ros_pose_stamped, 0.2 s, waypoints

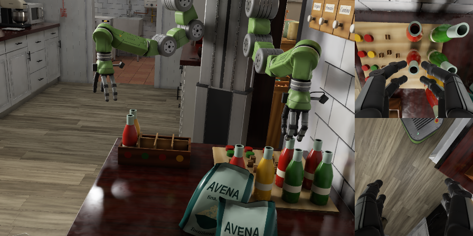R 418 -349 165, 0 0 -100, 49 87 0, 126, tips 18 -74 147, 18 74 147, -18 74 147, -18 -74 147. L 485 464 193, 0 0 -100, 90 44 0, 29, tips 19 22 146, 18 -23 147, -18 -22 147, -18 22 146. Base. Camera 1609 632 604, -84 -43 -33, -48 88 6
right_pose: {position: {x: 0.4185, y: -0.3493, z: 0.1648}, orientation: {x: 0.254, y: 0.967, z: -0.001, w: 0.001}}
right_gripper: {position: 0.1261}
right_thumb: {thumb_x: 0.0184, thumb_y: -0.0738, thumb_z: 0.1467}
right_index: {index_x: 0.0184, index_y: 0.0737, index_z: 0.1467}
right_middle: {middle_x: -0.0184, middle_y: 0.0737, middle_z: 0.1467}
right_ring: {ring_x: -0.0184, ring_y: -0.0737, ring_z: 0.1467}
left_pose: {position: {x: 0.4848, y: 0.4641, z: 0.1930}, orientation: {x: -0.529, y: -0.849, z: 0.000, w: 0.001}}
left_gripper: {position: 0.0287}
left_thumb: {thumb_x: 0.0187, thumb_y: 0.0222, thumb_z: 0.1462}
left_index: {index_x: 0.0184, index_y: -0.0225, index_z: 0.1469}
left_middle: {middle_x: -0.0184, middle_y: -0.0217, middle_z: 0.1467}
left_ring: {ring_x: -0.0184, ring_y: 0.0218, ring_z: 0.1464}
base: {forward: 0.0000, left: 0.0000, turn_left: 0.000}

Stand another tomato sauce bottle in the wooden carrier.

right_pose: {position: {x: 0.4180, y: -0.3502, z: 0.1647}, orientation: {x: 0.251, y: 0.968, z: 0.000, w: -0.002}}
right_index: {index_x: 0.0184, index_y: 0.0736, index_z: 0.1467}
right_middle: {middle_x: -0.0184, middle_y: 0.0736, middle_z: 0.1467}
left_pose: {position: {x: 0.4858, y: 0.4626, z: 0.1932}, orientation: {x: -0.529, y: -0.848, z: 0.001, w: -0.004}}
left_gripper: {position: 0.0295}
left_thumb: {thumb_x: 0.0187, thumb_y: 0.0223, thumb_z: 0.1462}
left_index: {index_x: 0.0184, index_y: -0.0228, index_z: 0.1466}
left_middle: {middle_x: -0.0184, middle_y: -0.0220, middle_z: 0.1461}
left_ring: {ring_x: -0.0184, ring_y: 0.0222, ring_z: 0.1465}
base: {forward: -0.0005, left: 0.0002, turn_left: 0.000}
